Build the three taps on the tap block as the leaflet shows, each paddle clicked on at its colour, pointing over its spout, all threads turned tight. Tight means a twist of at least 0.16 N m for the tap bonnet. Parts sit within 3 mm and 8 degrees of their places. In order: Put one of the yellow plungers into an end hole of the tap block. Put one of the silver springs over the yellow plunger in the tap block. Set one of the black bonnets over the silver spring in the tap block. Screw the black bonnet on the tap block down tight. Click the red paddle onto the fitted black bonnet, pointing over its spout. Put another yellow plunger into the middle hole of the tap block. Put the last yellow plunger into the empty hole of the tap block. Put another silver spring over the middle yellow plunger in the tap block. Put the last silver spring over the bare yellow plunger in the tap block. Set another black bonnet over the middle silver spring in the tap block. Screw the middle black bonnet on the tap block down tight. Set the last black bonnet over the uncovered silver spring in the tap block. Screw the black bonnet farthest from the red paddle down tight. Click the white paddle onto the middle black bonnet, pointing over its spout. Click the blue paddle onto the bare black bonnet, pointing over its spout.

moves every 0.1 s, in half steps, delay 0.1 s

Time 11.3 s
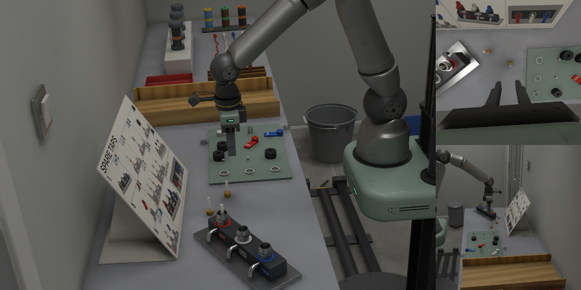C528 R496694607500600500495500600030e570588624

R520526618
R520526618500502500500
R520526618
R520526618502502500500
R520526618
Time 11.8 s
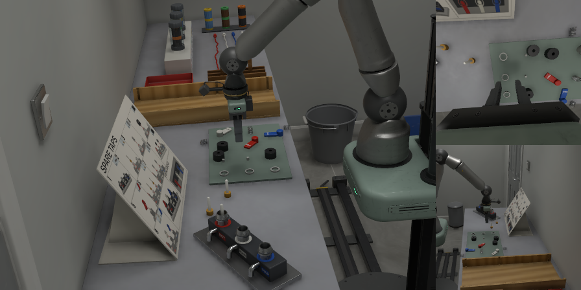C528 R501701641500600500497500600030e572587632

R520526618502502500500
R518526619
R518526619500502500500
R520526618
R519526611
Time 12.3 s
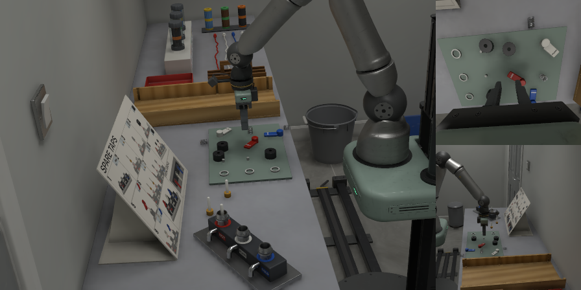C528 R507709674500600500499500600030e568589642

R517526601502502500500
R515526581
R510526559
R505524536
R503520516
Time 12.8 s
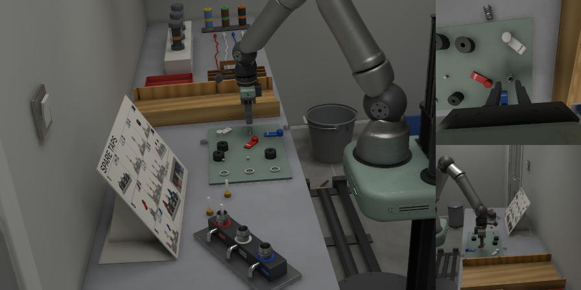C528 R510716697501600500499500600030e561595654

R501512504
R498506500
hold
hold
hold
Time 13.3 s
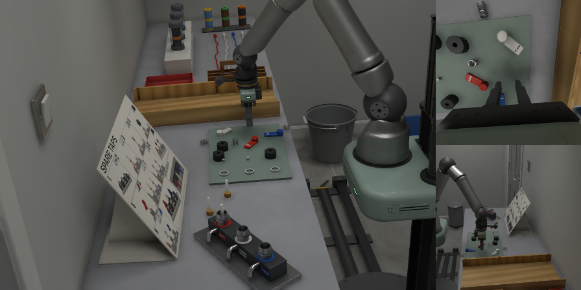C528 R510718698500600500499500600030e559596656

R499500484500498500500
R496500462500494500500
R493498436500486500500
R489498418500482502500
R492500420500484500500
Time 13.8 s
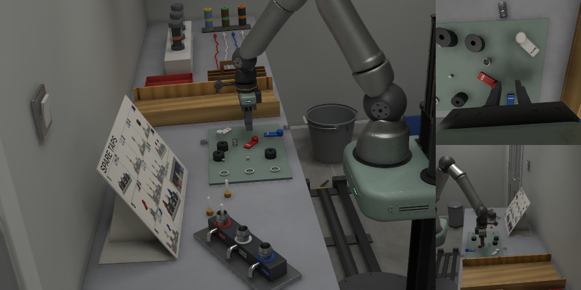C528 R509718687500600501492499600030e560595652

R493500434498486500500
R495500456498490500500
R497500476
R498500488500498500500
R499502496
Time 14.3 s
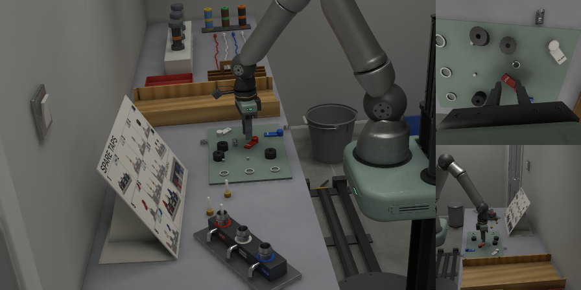C528 R508718674500600500483500599030e562592646

hold
hold
hold
R487494505500498500500
R472488512500496500500
R459488519500494500500
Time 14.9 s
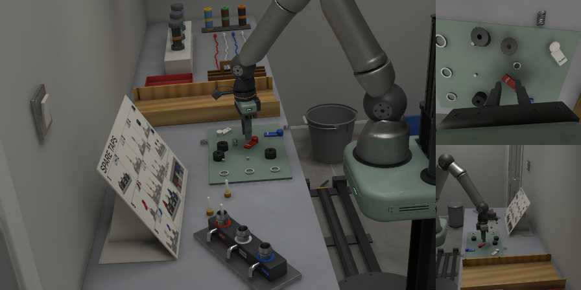C528 R507718674500600500482500598030e562593646

R453494520500494500500
R466504513500496500500
R485512505500498500500
R496510503
hold
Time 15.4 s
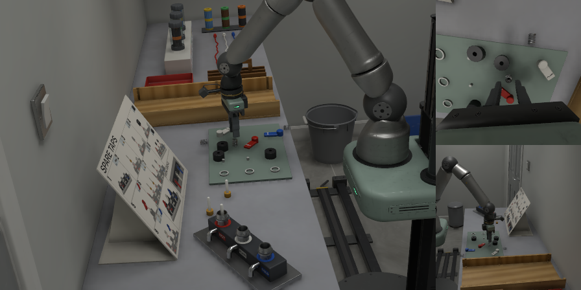C528 R498717678500600500478500597030e556596649

R500502500
hold
hold
hold
R500512500
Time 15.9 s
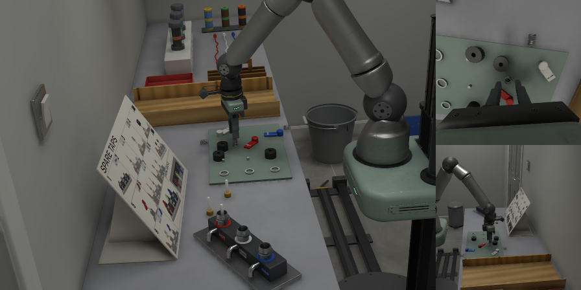C528 R497718678500600500478500597030e556596649

R500522498
R500524498
R498518500
R500510500
hold
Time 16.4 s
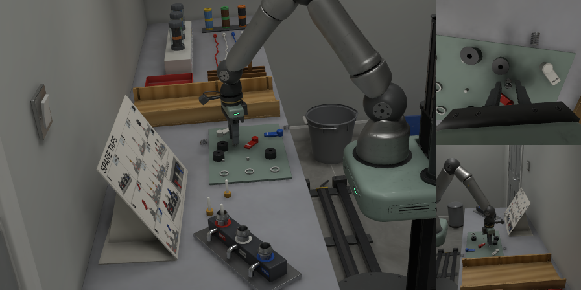C528 R497723678500600500478500597030e553598650

hold
R498500500500500500480
hold
R500500500
hold
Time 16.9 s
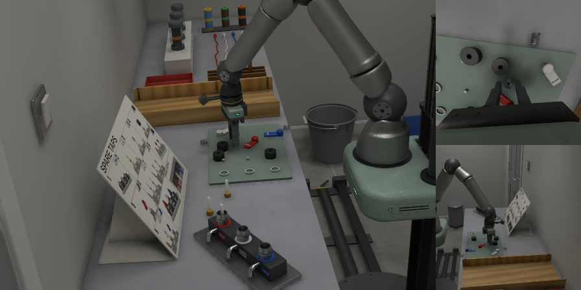C528 R497723678500600500478500597030e553598650

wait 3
R500500500500500500493
hold
hold
R500482500
R498466492
R497458458
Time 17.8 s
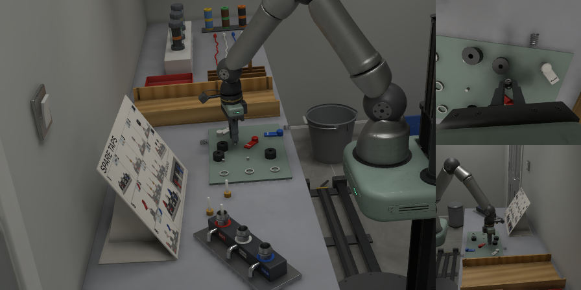C528 R497721678500600500478500597016e554598650

R492458422
R491464398
R491474387
R490478384
R490478384
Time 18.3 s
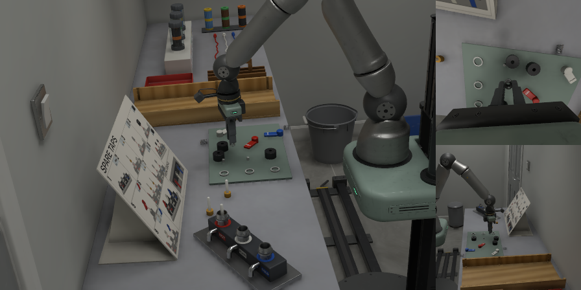C528 R495711653500600500478500597016e560592639

R490480384
R490480384
R488478384
R488478384
R488478384
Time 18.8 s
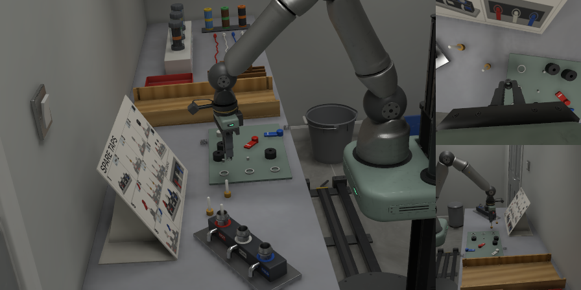C528 R492705620500600500478500598016e563590628

R490480384
R491480386
R491478386
R488478384
R488480384
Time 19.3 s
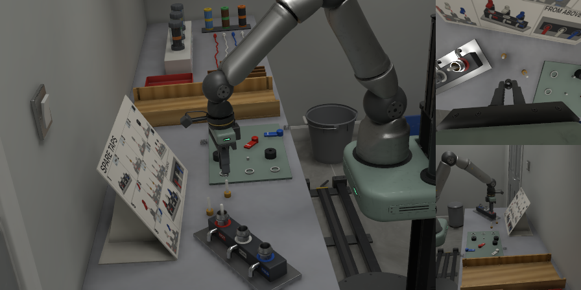C528 R490699588500600500478500598016e562592618

R490482390
R492484400
R493488416
R495494434
R496504460
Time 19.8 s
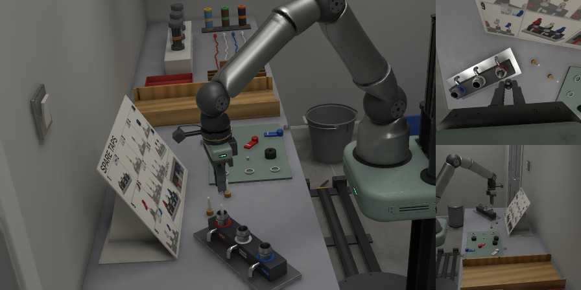C528 R487694560500600500478500597016e556597607

R498510482
R499508494
R500506498
hold
R500502500
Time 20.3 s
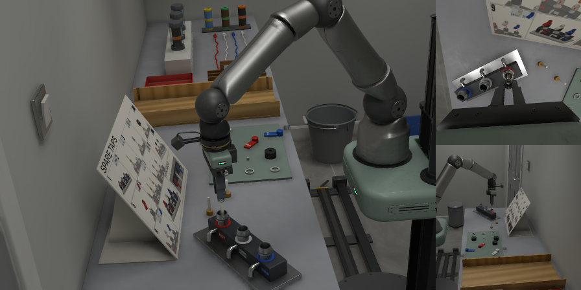C528 R487696556500600500478500597016e554600604

R500502500
hold
hold
R500508500
R500518500
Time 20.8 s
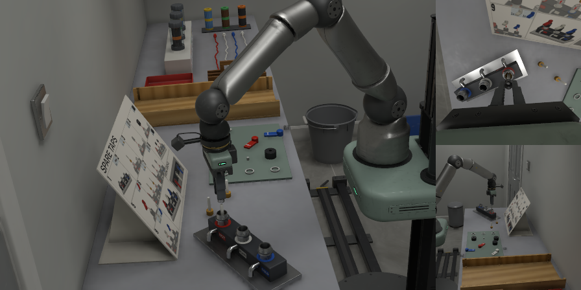C528 R487697556500600500478500597016e554600604

R500530500
R500538500
R500538500
R498532500
R500524500
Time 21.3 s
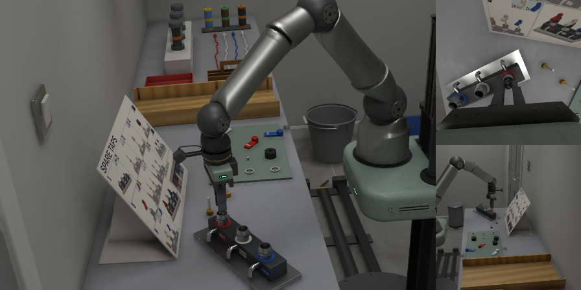C528 R487706556500600500478500597016e551602602

R500514500
R500506500
hold
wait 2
R500500500500500500513
hold
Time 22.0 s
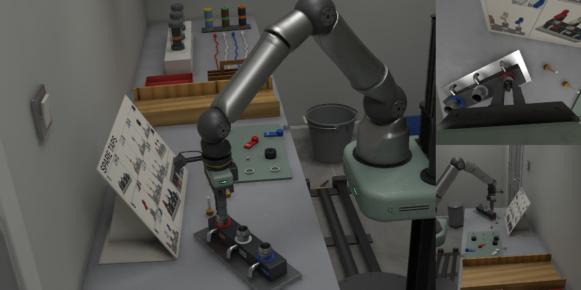C528 R487708556500600500478500597016e550603601

hold
hold
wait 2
R500482500
R501464504500498500521
R501454524500492500500
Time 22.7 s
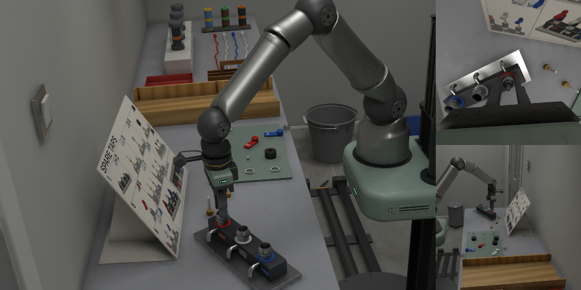C528 R487707556500600500478500597029e551603602

R499454545500484500500
R499474574500470500500
R497500597500456500500
R496516611500450500500
R497518617500450500500
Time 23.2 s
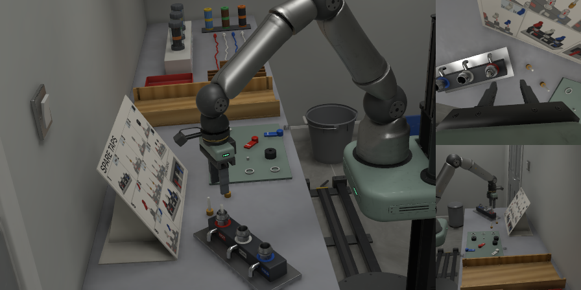C528 R486699572500600500456500590050e555597612

R498520619500450500500
R497522617500450500500
R497522617502450500500
R497520617502450500500
R497520617500450500500
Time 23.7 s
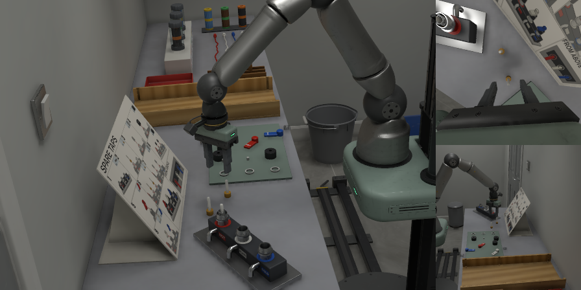C528 R486705605500600500419500559050e557594627

R496520617500448500500
R497520617502448500500
R497520615502450500500
R498520609500450500500
R497522597500452500500
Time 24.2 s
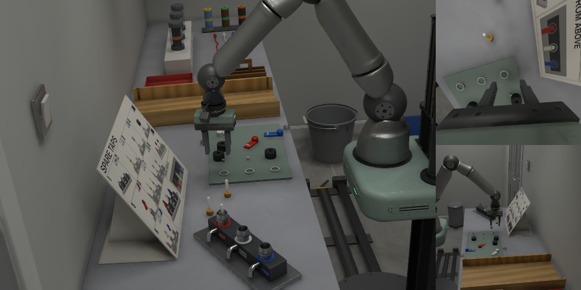C528 R485711638500600500401500514050e555595642

R498522578500464500500
R500524557500478500500
R501522533
R499520515502498502500
R499512504
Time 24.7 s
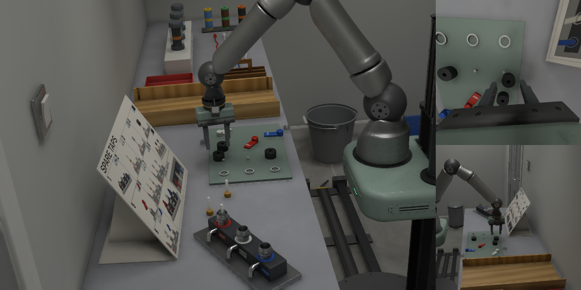C528 R484717657500600499401500485050e553599652

R500504500500500500500
hold
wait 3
R500500498
hold
hold
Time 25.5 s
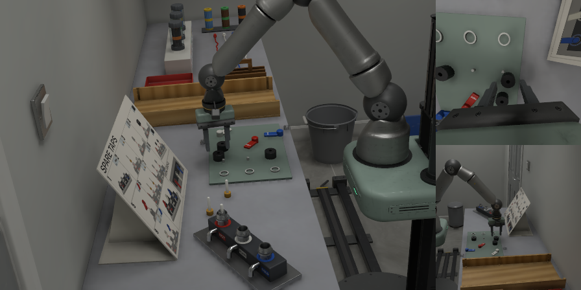C528 R484718657500600500401500485050e552600653

hold
R502516500
R502530500
R500532500
R502524498
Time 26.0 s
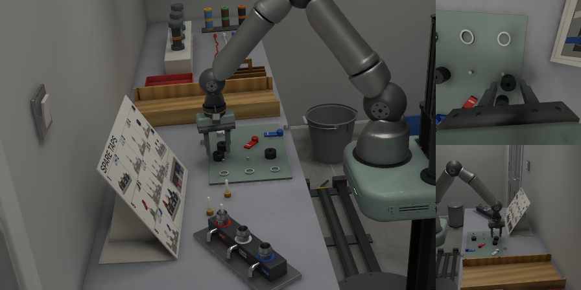C528 R484723657500600500401500485050e550601653

R502512500
hold
R500500500
R500500500500500500478
R500500500
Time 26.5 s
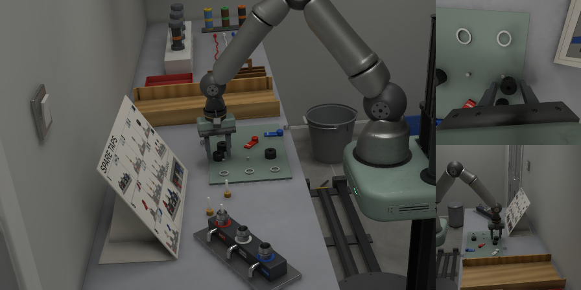C528 R485725657500600500401500485049e548602654

hold
hold
R500500500500500500491
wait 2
R500480498
R500462490500498500500
R501456463500488500500
R500460431500476500500
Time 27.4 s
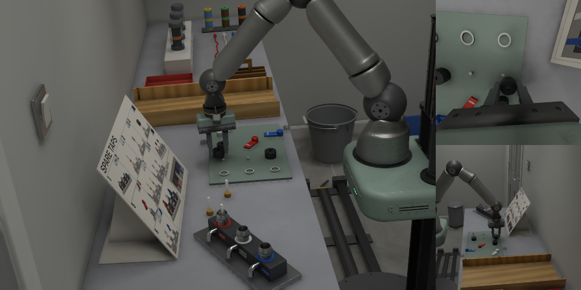C528 R485721656500600500401500484035e551600653

R502464402500466500500
R503470385500460500500
R503472377500456500500
R503472375500456498500
R503472375500458498500
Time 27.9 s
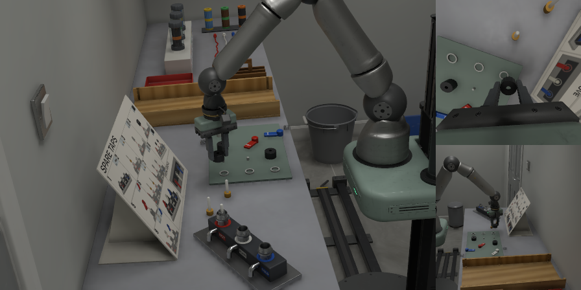C528 R485711629500600500412500453035e555596643

R503474377500458500500
R503474377498458500500
R501474377498458500500
R501472377500458500500
R503472377500458500500
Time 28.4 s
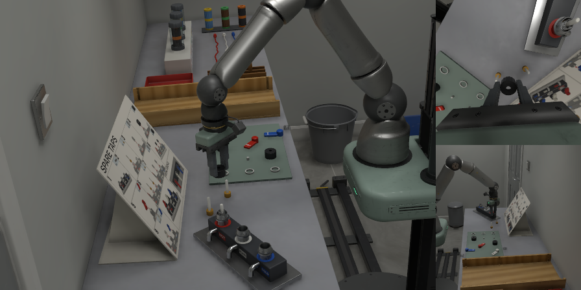C528 R486703594500600500438500421035e552596633

R504474381500458500500
R504478389498460500500
R501484408498466500500
R502492428500474500500
R501500455500486500500
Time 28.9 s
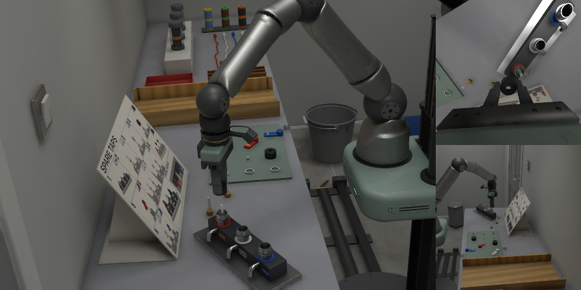C528 R487697563500600500473500404035e545602622

R499508478
R498510492
R500508498
hold
R500502500
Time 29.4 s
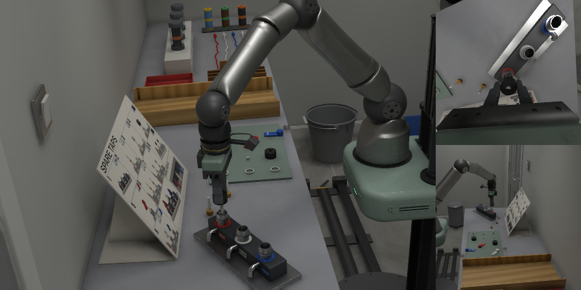C528 R487698556500600500479500402035e542604618

hold
hold
hold
R502512502
R502526502
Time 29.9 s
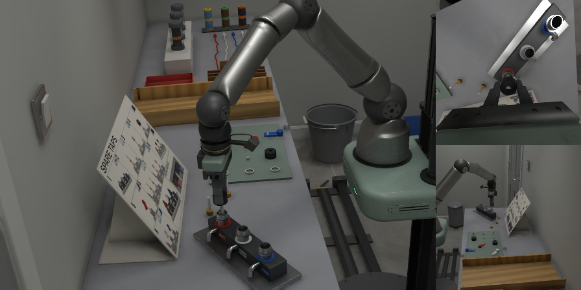C528 R487699556500600500479500402035e542604618

R502538500
R500540498
R500532500
R500520500
R500510500
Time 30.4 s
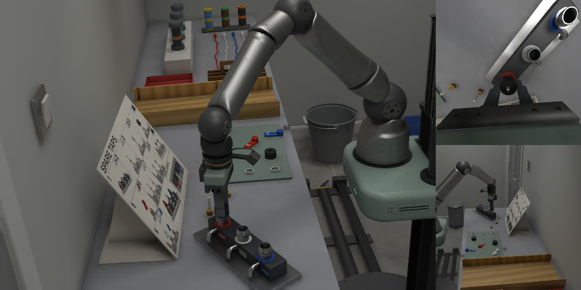C528 R487708556500600500478500402035e539607617

hold
hold
R500506500500542500500
R500506500500586500500
R500504500500600500500
R500504500500602500500
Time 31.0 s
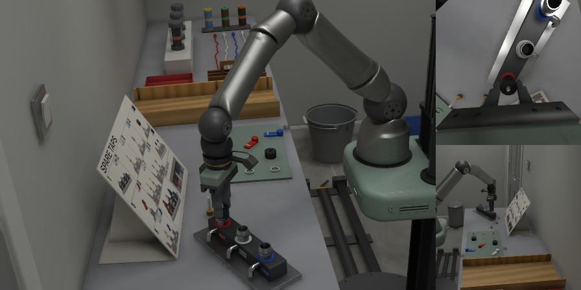C528 R487708556500600500449500414035e541606615

R500504502500602500500
R502504502500602500500
R502504502500602500500
R502504502500602498500
R505504503502602498500
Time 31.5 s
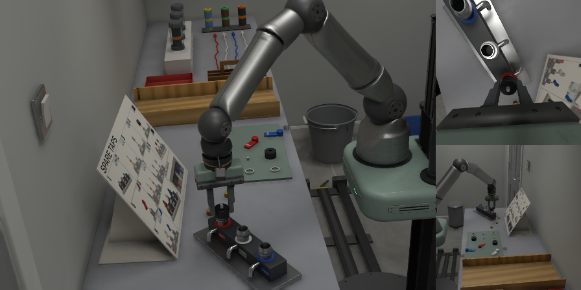C528 R487708556500600499400499493035e546604608

R505502503502604498500
R505502503500604498500
R507502503502602498500
R507502503502602498500
R508502500500602498500
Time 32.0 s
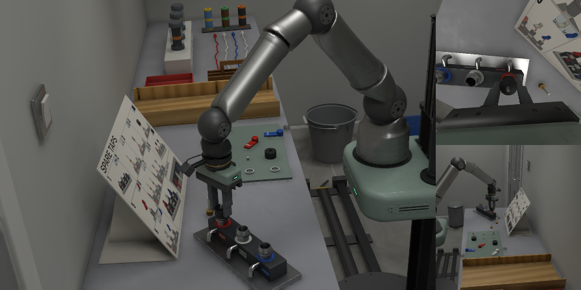C528 R487708556499600500438500579035e550603602

R508502500499602496500
R508502500499602496500
R508500498500602498500
R508500498500602498500
R508500498498602498500
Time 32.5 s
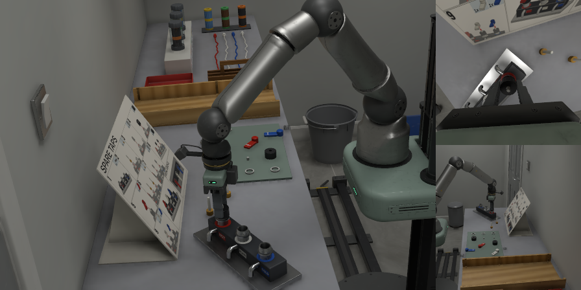C528 R486708557499600500531500595035e554603596

R507500496498602498500
R507500496500602498500
R507500494500598498500
R505500495498582500500
R505500495498560500510
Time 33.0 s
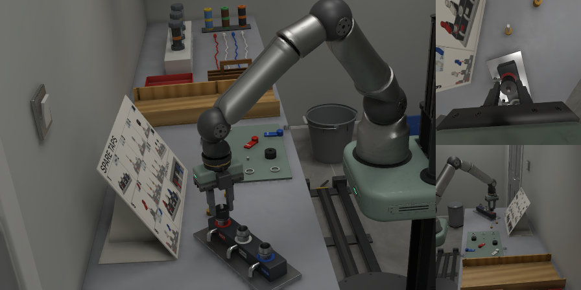C528 R487708557500600500596500529035e558604589

R505498495500534498500
hold
hold
R500500500498492502500
R500500500498456500500
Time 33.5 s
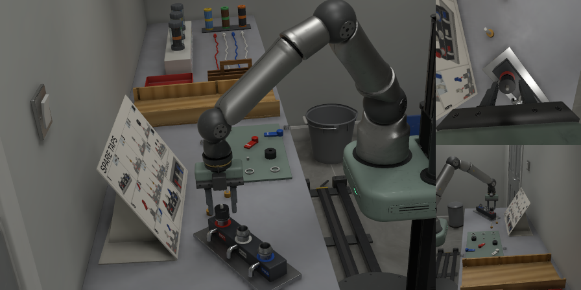C528 R488708556501600500600499501045e559604587

R500500500500418500500
R498500500500402500500
R500500500500400500500e489498517
R500500500500400500500
R502500500500398500500
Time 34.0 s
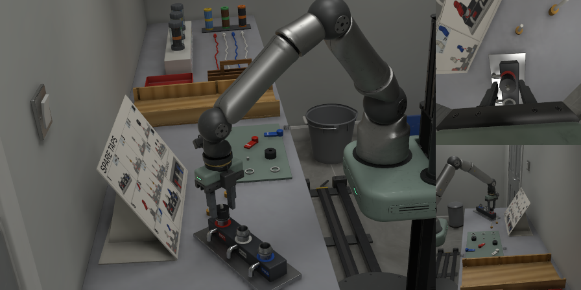C528 R487708556500600500575500566045e557603592

R498500502500398500500
R498500500500400500500
R500500498500400500500
R500500500500400500500
R500500500500400500500
